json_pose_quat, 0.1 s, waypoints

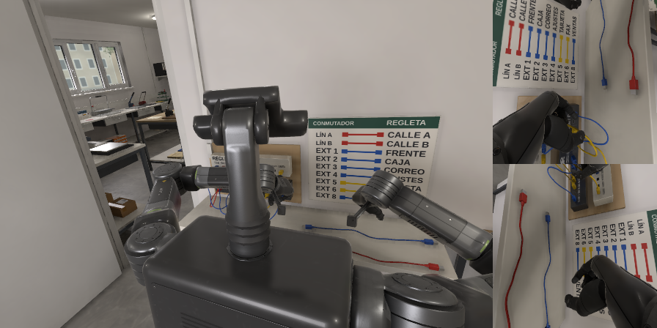R 502 -201 991, 43 -42 -80, 72 69 2, 12, tips 15 27 124, 16 67 125, 6 43 74, -10 40 66, -22 40 59. L 501 116 993, 40 46 -79, -76 65 -1, 13, tips 15 -27 124, 15 -66 126, 6 -44 74, -10 -41 65, -21 -39 59. Base. Camera -254 -143 1456, 84 40 -36, 40 -91 -10
{"right": {"position": [0.502, -0.201, 0.991], "rotation": [0.296, 0.374, 0.871, -0.116], "gripper": 0.012, "thumb": [0.015, 0.027, 0.124], "index": [0.016, 0.067, 0.125], "middle": [0.006, 0.043, 0.074], "ring": [-0.010, 0.040, 0.066], "little": [-0.022, 0.040, 0.059]}, "left": {"position": [0.501, 0.116, 0.993], "rotation": [0.293, -0.400, 0.858, 0.130], "gripper": 0.013, "thumb": [0.015, -0.027, 0.124], "index": [0.015, -0.066, 0.126], "middle": [0.006, -0.044, 0.074], "ring": [-0.010, -0.041, 0.065], "little": [-0.021, -0.039, 0.059]}, "base": [0.000, 0.000, 0.000]}

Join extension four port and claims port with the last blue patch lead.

{"right": {"position": [0.520, -0.238, 0.982], "rotation": [0.287, 0.414, 0.855, -0.125], "index": [0.015, 0.066, 0.125], "little": [-0.021, 0.040, 0.059]}, "left": {"position": [0.513, 0.092, 0.983], "rotation": [0.279, -0.449, 0.837, 0.139], "index": [0.015, -0.067, 0.126], "middle": [0.007, -0.044, 0.073], "ring": [-0.010, -0.041, 0.066]}}
